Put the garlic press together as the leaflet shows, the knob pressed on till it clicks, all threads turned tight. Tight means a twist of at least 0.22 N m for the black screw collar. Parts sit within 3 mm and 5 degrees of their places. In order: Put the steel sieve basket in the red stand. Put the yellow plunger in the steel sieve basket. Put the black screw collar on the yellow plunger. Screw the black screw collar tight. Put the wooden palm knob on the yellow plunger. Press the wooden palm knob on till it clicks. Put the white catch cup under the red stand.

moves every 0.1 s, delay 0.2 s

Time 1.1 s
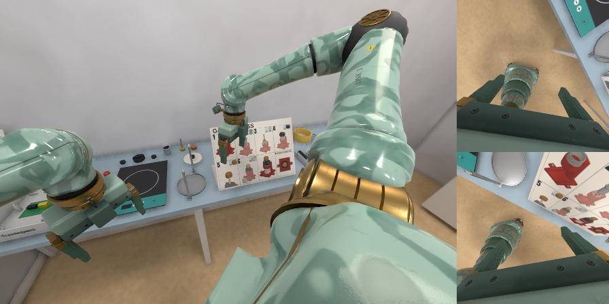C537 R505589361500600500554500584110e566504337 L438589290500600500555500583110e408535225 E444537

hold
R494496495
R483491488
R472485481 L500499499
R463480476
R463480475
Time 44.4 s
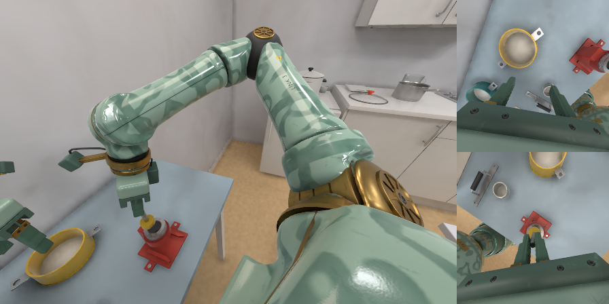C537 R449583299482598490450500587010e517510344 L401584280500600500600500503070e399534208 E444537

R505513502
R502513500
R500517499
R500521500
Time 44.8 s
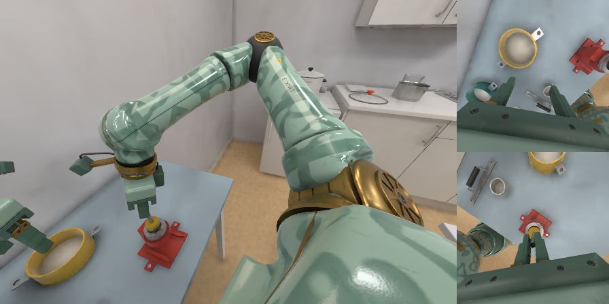C537 R451588300482598490450500587010e517512345 L401584280500600500600500503070e399534208 E444537

R501521500
R501518500e496514504
R501513500e497512503
R500507500e498505501
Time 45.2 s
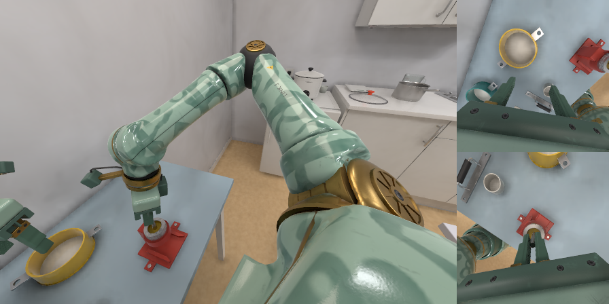C537 R451596300482598490450500587010e514517346 L401584280500600500600500503070e399534208 E444537

R500502499e499500500
hold
hold
hold
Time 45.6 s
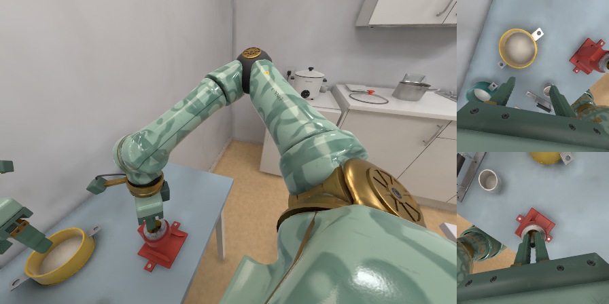C537 R451599300482598490450500587010e514518346 L401584280500600500600500503070e400534207 E444537

R501500500500500500519
hold
hold
hold
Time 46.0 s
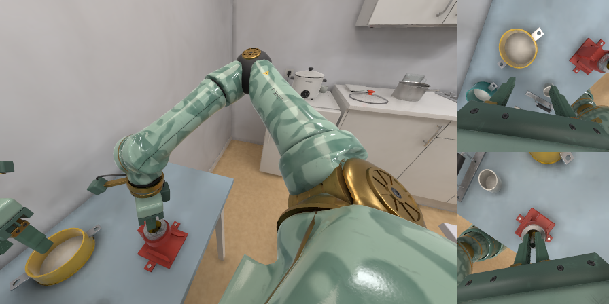C537 R451599300482598490450500587029e514518347 L401584280500600500600500503070e399534208 E444537

R500499500
R500498500
R500496499 L502499499
R500487499 L511496493
R501475500 L522493486
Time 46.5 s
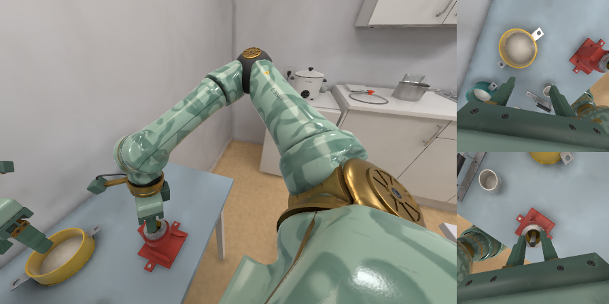C537 R451598300482598490450500587029e514518346 L402584279500600500600500503070e400534207 E444537

R505462501 L532489479
R509454502e522480497 L539487474
R514453505e527484498 L543486472
R519455509e532486498 L543487472
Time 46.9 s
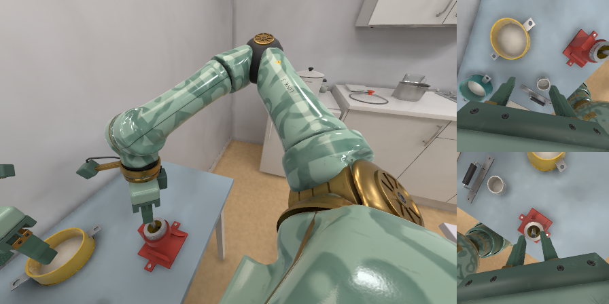C537 R453581301482598490451500587029e521510345 L417580270499600501600501503070e398528201 E444537

R522455510e535488498 L542487473
R522456510e532490496 L543486473
R519463508e526492496 L543486472
R515471506e519494496 L541487472
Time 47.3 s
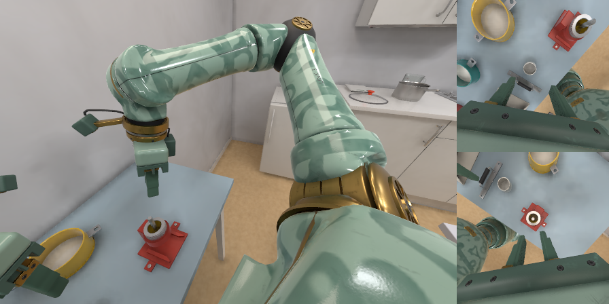C537 R462561306481598490451500587029e536505344 L435574258499600501600501503070e398520196 E444537

R510480504 L536488476
R506488503 L529491481
L520494487
L512496493
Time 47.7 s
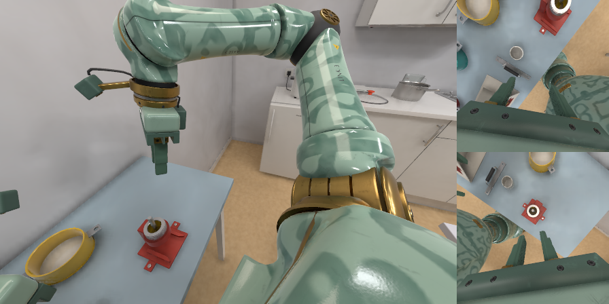C537 R466554308482598490451500587029e542503343 L449570248499600500600501503070e401511195 E444537

R500499500 L506498497
hold
hold
hold
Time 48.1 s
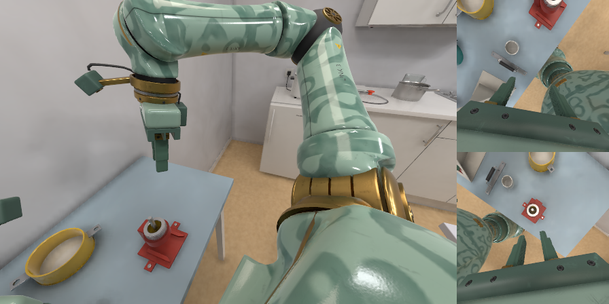C537 R466554308482598490451500587029e542503343 L452569247500600500600500503070e402509195 E444537

B500501501
B500505503
R500500499 B499510507
B499515512
B498521515
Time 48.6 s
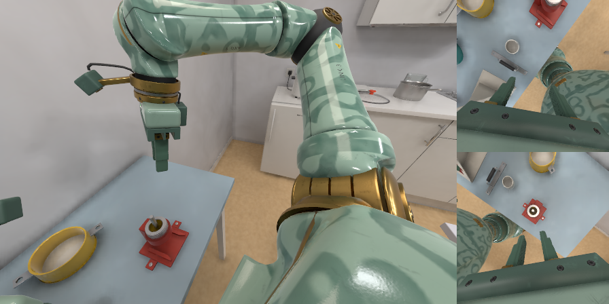C537 R466554308482598490450500587029e543503343 L452569247500600500600500503070e402509196 E444537

B498526519
L500499498 B498530523
B497535526
B496540529
